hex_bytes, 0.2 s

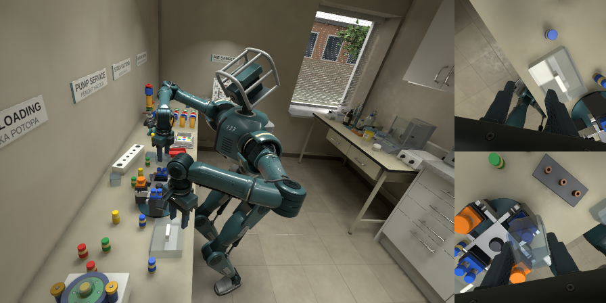R -227 555 894, 0 100 1, 32 -1 95, 46. L -80 548 509, 1 100 1, -79 0 61, 44. Base. Camera 762, 7 48 88, 99 -14 0

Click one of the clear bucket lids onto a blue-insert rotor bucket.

7145E87FA806819684A678008008008008008009A0800800800
